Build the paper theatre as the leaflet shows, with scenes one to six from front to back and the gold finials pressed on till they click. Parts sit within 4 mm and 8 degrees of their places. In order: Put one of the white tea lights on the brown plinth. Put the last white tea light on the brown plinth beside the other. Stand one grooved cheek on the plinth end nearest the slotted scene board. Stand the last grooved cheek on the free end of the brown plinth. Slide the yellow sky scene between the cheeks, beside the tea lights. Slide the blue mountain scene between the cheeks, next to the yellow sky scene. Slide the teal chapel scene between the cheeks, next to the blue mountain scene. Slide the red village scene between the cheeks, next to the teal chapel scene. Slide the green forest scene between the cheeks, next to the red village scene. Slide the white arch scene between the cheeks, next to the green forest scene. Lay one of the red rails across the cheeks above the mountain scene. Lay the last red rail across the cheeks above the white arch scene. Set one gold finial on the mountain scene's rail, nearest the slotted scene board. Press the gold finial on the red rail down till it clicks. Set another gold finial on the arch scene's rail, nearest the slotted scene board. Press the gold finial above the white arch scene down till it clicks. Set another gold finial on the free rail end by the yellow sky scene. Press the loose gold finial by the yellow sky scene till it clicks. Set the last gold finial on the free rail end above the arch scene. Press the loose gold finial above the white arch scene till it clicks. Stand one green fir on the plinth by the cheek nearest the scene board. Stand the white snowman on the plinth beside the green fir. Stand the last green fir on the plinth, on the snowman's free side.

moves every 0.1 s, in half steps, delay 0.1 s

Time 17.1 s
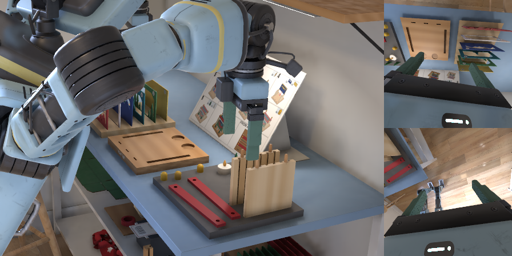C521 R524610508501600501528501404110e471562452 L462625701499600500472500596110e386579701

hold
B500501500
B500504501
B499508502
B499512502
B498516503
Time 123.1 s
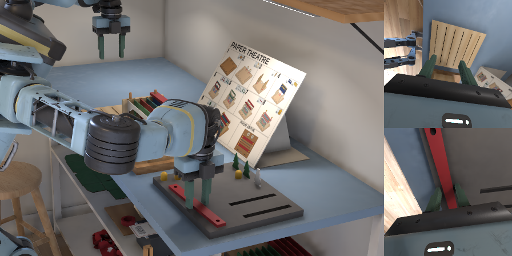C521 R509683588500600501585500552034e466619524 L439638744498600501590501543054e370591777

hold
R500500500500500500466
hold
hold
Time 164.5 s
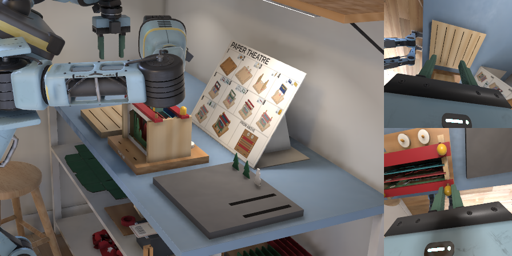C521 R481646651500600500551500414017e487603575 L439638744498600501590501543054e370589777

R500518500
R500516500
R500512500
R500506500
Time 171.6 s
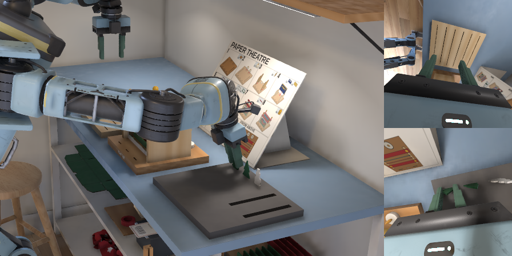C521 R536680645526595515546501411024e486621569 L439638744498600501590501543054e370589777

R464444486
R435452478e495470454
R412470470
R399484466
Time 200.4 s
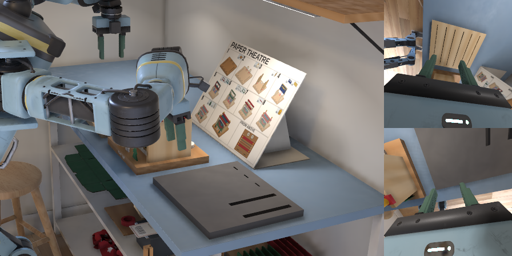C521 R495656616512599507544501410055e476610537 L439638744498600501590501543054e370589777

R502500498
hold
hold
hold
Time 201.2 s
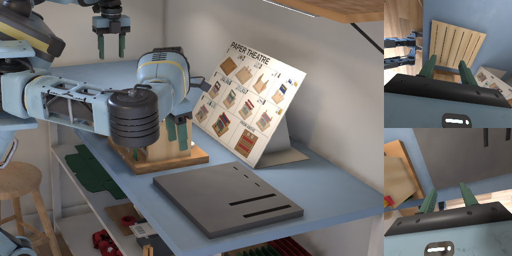C521 R496656616513599507543500410055e475610537 L439638744498600501590501543054e370589777

done
